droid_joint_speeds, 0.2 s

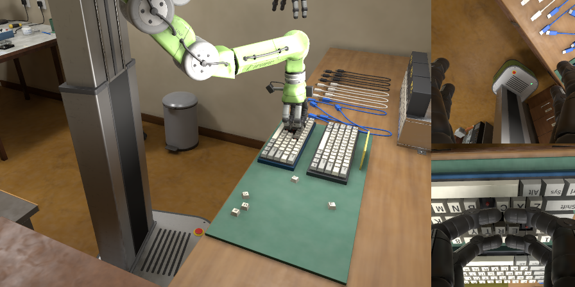R joints -37 15 14 65 138 109 106, 486 77 842, 13 -4 -99, 24 97 0, 2, tips 18 -9 131, 18 9 130, -18 10 131, -18 -9 131. L joints 39 -5 93 30 106 163 -168, 424 476 1116, 0 0 -100, 56 -83 0, 126, tips 18 74 147, 18 -74 147, -18 -74 147, -18 74 147. Torso joints 807. Base. Camera 429 -938 1378, -17 84 -52, 98 20 0

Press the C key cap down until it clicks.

[-0.01, 0.02, -0.05, -0.03, 0.05, -0.09, 0.07, 0.98, 0.000, 0.000, 0.000, 0.000, 0.000, 0.000, 0.000, 0.000, 0.000, 0.000, 0.000, 0.000, 0.00, 0.00, 0.00, 0.00, 0.00, 0.00, 0.00, 0.00, 0.000, 0.000, 0.000, 0.000, 0.000, 0.000, 0.000, 0.000, 0.000, 0.000, 0.000, 0.000, 0.000, 0.000, 0.000, 0.00]
